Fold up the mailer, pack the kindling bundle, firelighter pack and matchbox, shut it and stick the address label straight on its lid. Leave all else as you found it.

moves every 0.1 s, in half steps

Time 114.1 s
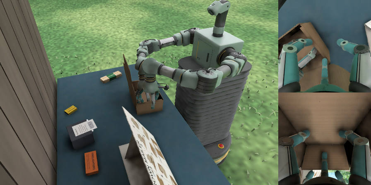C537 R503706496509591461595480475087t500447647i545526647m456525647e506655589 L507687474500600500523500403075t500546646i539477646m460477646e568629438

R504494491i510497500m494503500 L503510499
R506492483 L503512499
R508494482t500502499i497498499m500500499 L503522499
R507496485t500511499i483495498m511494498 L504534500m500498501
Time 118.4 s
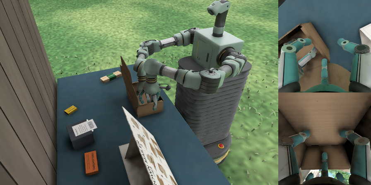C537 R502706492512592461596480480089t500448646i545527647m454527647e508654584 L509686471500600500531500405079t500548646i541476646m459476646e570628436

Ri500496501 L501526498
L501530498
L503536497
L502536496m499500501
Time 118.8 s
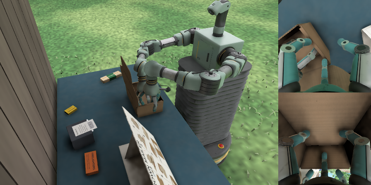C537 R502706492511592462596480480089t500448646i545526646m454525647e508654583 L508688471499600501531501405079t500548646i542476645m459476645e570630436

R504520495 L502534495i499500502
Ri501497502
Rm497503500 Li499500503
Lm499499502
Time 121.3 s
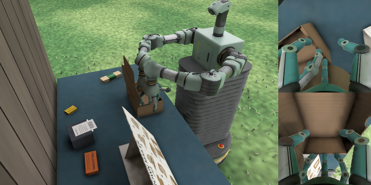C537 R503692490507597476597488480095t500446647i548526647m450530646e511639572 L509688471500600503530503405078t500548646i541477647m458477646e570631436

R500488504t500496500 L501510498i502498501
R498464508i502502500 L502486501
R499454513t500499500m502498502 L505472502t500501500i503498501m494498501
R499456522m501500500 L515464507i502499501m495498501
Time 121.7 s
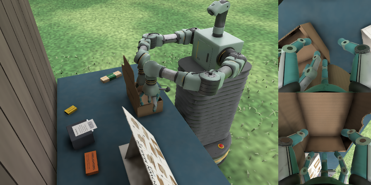C537 R502689490507597478597488480098t500442647i550529647m451527647e511635573 L508687470500600501531501405083t500549646i542475647m455475647e570629436

R496460553502506501500m499501500 L532450508i501500500m501500500
R489458587500514500500m499502499 L546440506497504501500i500501499m504500499
R486468617502530501500 L547446497498506499500m504501499
R489484629503542499500m499501499 L541464492500508500500t500502500i501499499m501500499
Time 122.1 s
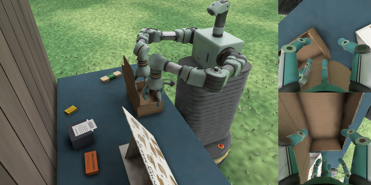C537 R500682503505598478595489472099t500442647i550529647m451529647e507631586 L515678471499600500529500404083t500549646i543476647m456475647e575623434

R493494631503548499500e480510621 L534478489501510498500
R494498629503550499500 L532484488501510498500m499499500
R496498630504550500500 L531482486500510500500
R495498632505552498500 L533482486500510500500
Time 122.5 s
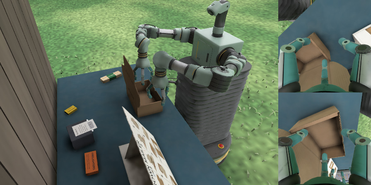C537 R498681527498598479582490444099t500442647i550529647m450529646e505632609 L521674468500600500523500403086t500551646i544474647m456474646e580621431

R491500630503552497500 L533482486500512500500
R481502628503554497500 L534482489500512500500t500503500i502499500m498499500
R462506621503556497500 L533480486500512500500
R443510610505558498500 L534480487500512500500i502499500
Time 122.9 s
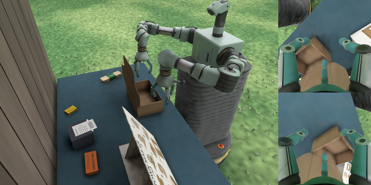C537 R494682550493598483558490419099t500442647i550529647m450529646e507633629 L526671466500600500516500401089t500553646i545474647m455474646e586620428

R422514594505558498500 L533482485498510499500
R404518575503556497500 L533482486498510499500
R393520561503554499500 L531482486500510500500
R385522553503552499500 L530484487500510500500t500503500i503499500m497498500
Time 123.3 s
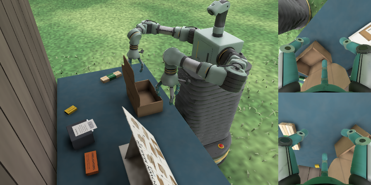C537 R478685565490599488526491404099t500442647i550529647m450529646e510635637 L532668463500600500509500400090t500554646i546473647m454473646e591618425

R385522549503552499500 L528484487500510500500i503498500
R384520548503552499500 L529484489500510500500
R384522548503552499500 L529484489500510500500i502499500m498499500
R386522547503550499500 L529484489500508500500
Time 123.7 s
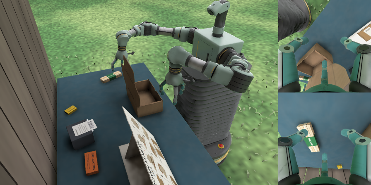C537 R456689574488599493493492401099t500442647i550529647m450529646e508637633 L537666460499600500503500400096t500556646i548472647m452472646e596617423

R392520543503548499500 L527486488501508498500
R401516538502544501500 L525486489501508498500
R420512531502536501500 L521488492500506500500
R454508519 L515492496500504500500
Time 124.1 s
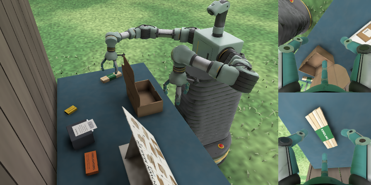C537 R437693582489599498465494406099t500442647i550529647m450529646e505638620 L541664458500600500498500400097t500556646i549472647m451471646e600616422

L507494499
R501498503499502502500
hold
hold
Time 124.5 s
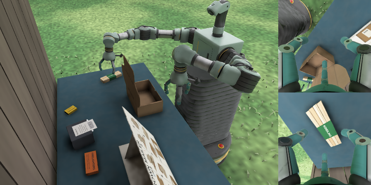C537 R435694583488599498462494408099t500442647i550529647m450529646e505639617 L542663458500600500497500400097t500556646i549472647m451471646e601616422

R503498499
hold
L504496502
hold
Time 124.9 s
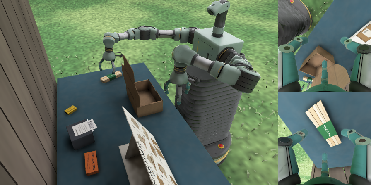C537 R435694582488599498462493408099t500442647i550529647m450529646e505639617 L542663458500600500497500400097t500556646i549472647m451471646e601616422

hold
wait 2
Rt500497501i502502501m498501501
Rt500490502i508505502m491505502
Rt500482501i515509501m484509501
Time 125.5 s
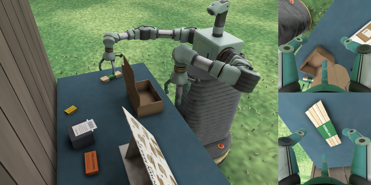C537 R435694582488599498462493408106t500439648i553531648m447531647e505639617 L542663458500600500497500400097t500556646i549472647m451471646e601616422

Rt500483500i518510499m482510499
Rt500486498
Rt500492499
hold
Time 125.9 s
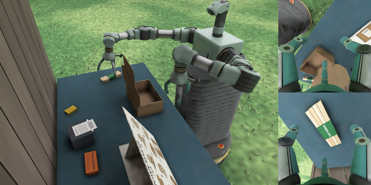C537 R435694582488599498462493408142t500419647i570540647m430540647e505639617 L542663458500600500497500400097t500556646i549472647m451471646e601616422

hold
hold
Lt500503501i502499501m498499501
Lt500511502i509495502m491495502
Lt500516502i516491501m484491501
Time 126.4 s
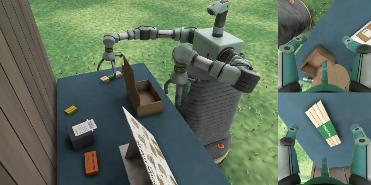C537 R435694582488599498462493408142t500418647i570541647m430541646e505639617 L542663458500600500497500400110t500563648i554469648m446468648e601616422

Lt500520500i518489499m482490499
Lt500516498i514492498m486492498
hold
hold
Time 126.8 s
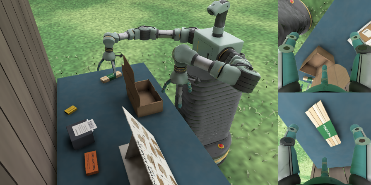C537 R435694582488599498462493408142t500418647i570541647m430541646e505639617 L542663458500600500497500400142t500581647i570459647m430459646e601616422

hold
R504504502t500503500i498499500m502499500 Lt500497500i498501500m502501500
R504510502t500503501i497498502m504498502 Lt500494500i496502500m504503500
R504514502t500508502i490494503m510494503 Li495503500m505503500
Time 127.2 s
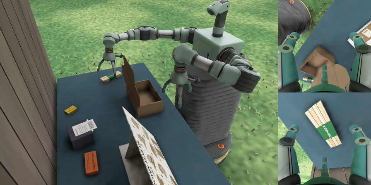C537 R435695582488599498462493408142t500420647i568539648m432539647e505639617 L542663458500600500497500400140t500578647i568461647m432461647e601616422

R504514502t500504500i497498500m504498500 Lt500497501i496502502m505503502
R504516502t500502499 Lt500498500i498501500m503501500
R504516502t500504498i501501497m500500498 Lt500500501i498501501m503501501
R504516502t500502499i499500499m502499499 Lt500495502i492505502m508505502
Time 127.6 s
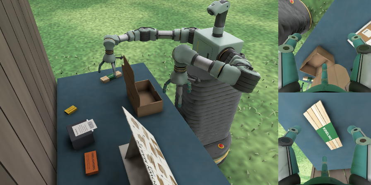C537 R435699582488599498462493408132t500426647i564537647m437537647e505641617 L542663458500600500497500400133t500576647i565463648m436463647e601616422

R504516502t500506499i495497499 Lt500497499i496502499m503502499
R504516502i496498500m504498500 Lt500493499i499501499
R504516502t500505500i497498500m504498500 Li498501498m500500498
R504518502t500502500i496498500m504498500 Lt500495499m503501499
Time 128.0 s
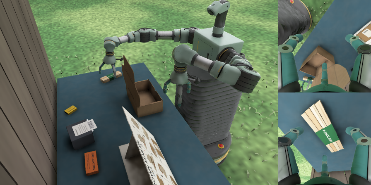C537 R435702582488599498462493408122t500432646i560535647m441534647e505643618 L542663458500600500497500400122t500569647i560465647m440465647e601616422

R504520502t500506500m504498500 Lt500495500i494504500m504502500
R502522501t500507500i496498500m504498500 Lt500498500i496502500m505503500
R502520501i496498500m504498500 Lt500494500i496502500m505503500
R504520500t500506500i496498500m504498500 Lt500493500i496502500m505503500
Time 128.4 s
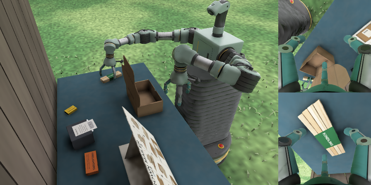C537 R435706582488599498462493408110t500438646i556532647m445532647e505646617 L542663458500600500497500400111t500563647i555468647m446468646e601616422

R504520500t500500501i496498500m504497500 Lt500498500i496502500m505503500
R504514502t500500501i496498500m504497500 Lt500499500i496502500
Rt500501500i496497500 Lt500499500i497502500
Ri497498500
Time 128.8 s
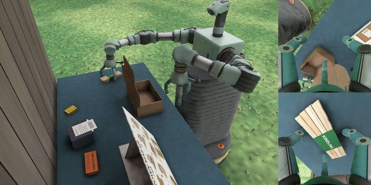C537 R435708582488599498462494408103t500440647i551530647m449529647e505647617 L542663458500600500497500400102t500560647i551470647m449471646e601616422

Rt500506500i495497500m505497500 Lt500499500i497502500m504503500
Rt500510500i490494500m510494500 Lt500494500i491505500m511506500
Rt500511500i490494500m510494500 Lt500496500i497502500m502501500
Rt500510500i490494500m509495500 Lt500496500i496503500m504502500
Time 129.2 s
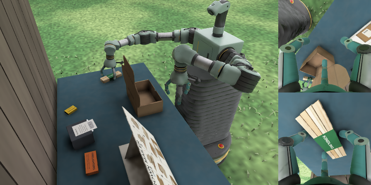C537 R435708583488599498462494408084t500448647i543525647m458524647e505647617 L542663458500600500497500400091t500556647i546474647m455474646e601616422

Rt500507500i496497500m504498500 Li502499500m496498500
Rt500505500i496497500m503499500
hold
Ri496497500m505497500
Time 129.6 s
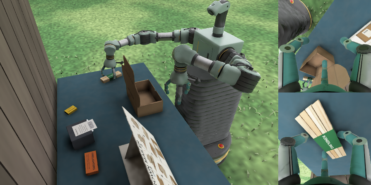C537 R435708582488599498462494408076t500453647i540523647m461523647e505647617 L542663458500600500497500400093t500555647i547473647m453473646e601616422

Rt500508499i488493498m511493498
Rt500514498i482490496m517490496
Rt500514497i482490495m517491495 Lm501500500
Ri483491496 Lt500495500i494503500m506503500
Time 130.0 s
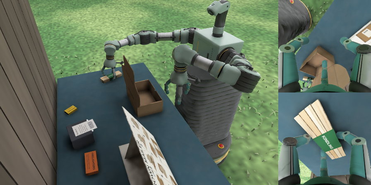C537 R435709582488599498462493408061t500461646i537521646m469513645e505647617 L542663458500600500497500400093t500555647i547473647m453473646e601616422

Rt500507498m512498497 Lt500497500i498501500m502501500
Rm511500498 Lt500494500i493504500m507504500
R504494502t500505499i483490496m511501498 Lt500497500i498501500m502501500
R504470502m511502498 Lt500496500i495503500m506503500
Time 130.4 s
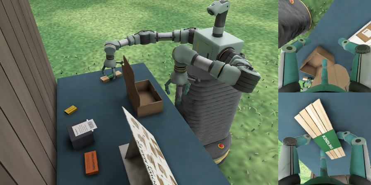C537 R435708582488599498462493408060t500462645i538522646m470512645e505647617 L542663458500600500497500400082t500549647i542476647m458475646e601616422

R504440502 Li498501500m502501500
R503404499 Lt500497500i496502500m504503500
R510388498500498500500m511502498 Lt500492499i490506498m509506498
R534390487500490500500m511503498 Lt500499500i499501500m501501500
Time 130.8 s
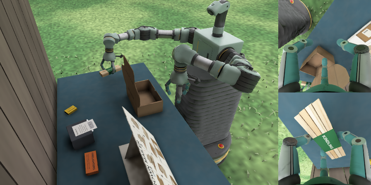C537 R436692582488599498463493407060t500462645i538521646m470513645e505639618 L542663458500600500497500400068t500544646i536479646m464479646e601616422

R563406478500482500500 Lt500495499i494504499m506504499
R593440465500472500500 Lt500497501i500500501m500500501
R611468459500466500500m511503498 Lt500495500i494503500m505503500
R622490455501462498500 Lt500498501i501499501m499499501
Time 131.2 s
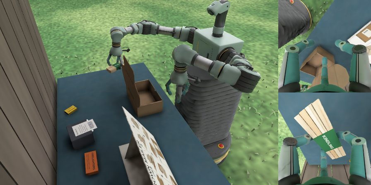C537 R452682576488599496480494402060t500462645i538521646m470513645e507632628 L542663458500600500497500400062t500540646i533481646m467481646e601616422

R625496454501462498500 Li501499500
R625498452499460497500
R625498452498460499500
R624498449498460499500m512503497
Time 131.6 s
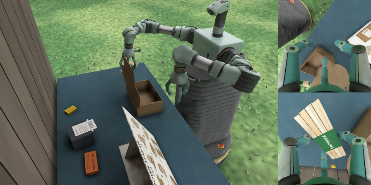C537 R474682567489599493504494400060t500463645i538521646m470514645e509632634 L542663458500600500497500400064t500540647i535480647m465480647e601616422

R619498442501460498500
R607498426501458498500
R588498408499456497500t500505499m509498498
R563498392499454497500
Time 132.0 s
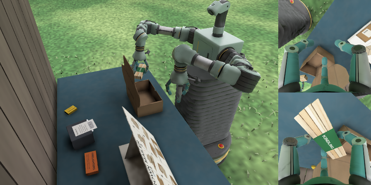C537 R492683553492599491530494405060t500463645i539521647m471513645e507632629 L542663458500600500497500400065t500540647i535480647m465480647e601616422

R540498380498456499500
R519498372500458500500
R506498371500460500500m510500498
R500498370500462500500
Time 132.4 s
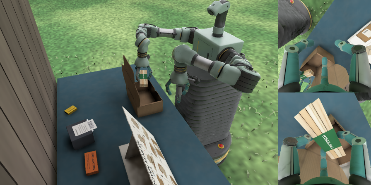C537 R496683529495599490554494416059t500463645i539521647m471512645e505631608 L542663458500600500497500400065t500540647i535480647m465480647e601616422

R497498371498462499500
R497498371497462501500
R498496380497464501500m510501498
R500496419497474501500
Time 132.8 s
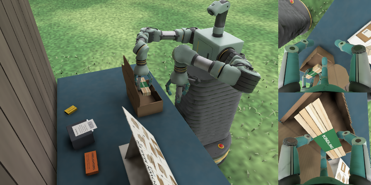C537 R495683506498599489572493431059t500463645i539521647m471512645e508630585 L542663458500600500497500400065t500540647i535480647m465480647e601616422

hold
hold
hold
hold
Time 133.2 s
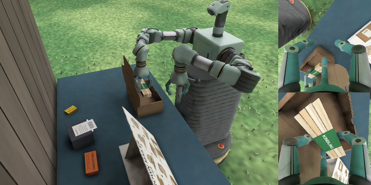C537 R495683504498599488574493434059t500463645i539521647m471512645e509630580 L542663458500600500497500400065t500540647i535480647m465480647e601616422

hold
Rm511502498
R504496502i482489496
R503494503
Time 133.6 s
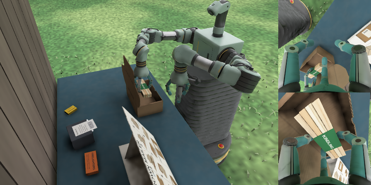C537 R495683503498599488574493434059t500463645i539521647m471512645e509630580 L542663458500600500497500400065t500540647i535480647m465480647e601616422

hold
hold
Ri481490495
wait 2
R504538502
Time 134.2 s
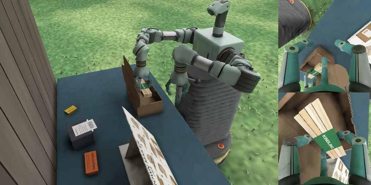C537 R495683503498599488574493433059t500463645i539521647m471513645e509630580 L542663458500600500497500400065t500540647i535480647m465480647e601616422

R504580502
R503610503
R501608503
R501586503
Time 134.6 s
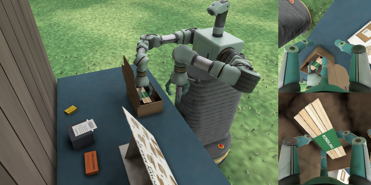C537 R495702503498599488574493433059t500463645i539521647m471513645e508641580 L542663458500600500497500400065t500540647i535480647m465480647e601616422

R504560502t500504499i486492497m507500498
R504530502t500501500i495497500m503500500
Rt500499500i501500500m499500500
Rt500498500i502501500m498502500
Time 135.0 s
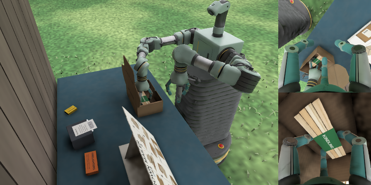C537 R495708503498599488574493434062t500462645i541522647m470512645e508646580 L542663458500600500497500400065t500540647i535480647m465480647e601616422

Rt500496500i502502500m497502500
Rt500495500i503502500m496503500
Rt500487501i510507500m485512501
Rt500487501i510507499m485512501
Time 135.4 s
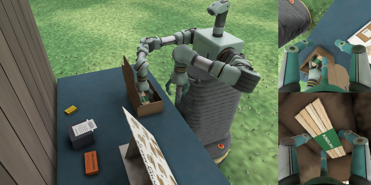C537 R495708503498599488574493433078t500453646i546525647m462519646e508646580 L542663458500600500497500400065t500540647i535480647m465480647e601616422

Ri510507499m488511501
hold
Ri499500500
Ri495498500m499501500
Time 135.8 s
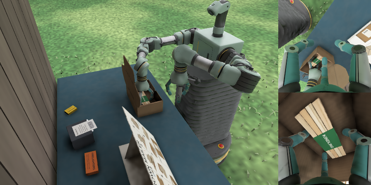C537 R495708503498599488574493433095t500446646i552530646m454526646e508646580 L542663458500600500497500400065t500540647i535480647m465480647e601616422

Ri494497500
hold
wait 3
L500496504
hold
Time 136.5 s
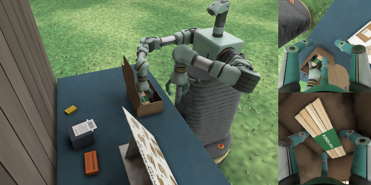C537 R495708503498599488574493433092t500446646i547527646m454527646e508646580 L542663458500600500497500400065t500540647i535480647m465480647e601616422

L502496505
hold
hold
hold
R501452503
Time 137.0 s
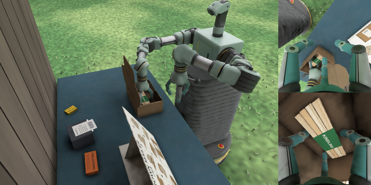C537 R495708503498599488574493433092t500446646i547527646m454527646e508646580 L542663458500600500497500400065t500540647i535480647m465480647e601616422

R501410503
R501380503
R503388508 L506498501
R506412520502502501500 L519500493500498500500
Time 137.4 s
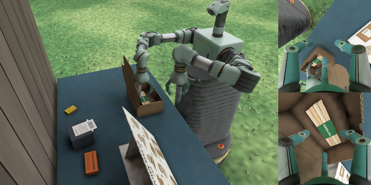C537 R495690503498599488574493433092t500446646i547527646m454527646e508635580 L542663458500600500497500400065t500540647i535480647m465480647e601616422

R509438539503502499500 L537502482500494500500
R513460568504504500500 L564504466500490500500
R517468592505506498500 L591506451500486500500
R522474607505508498500 L605508443500484500500
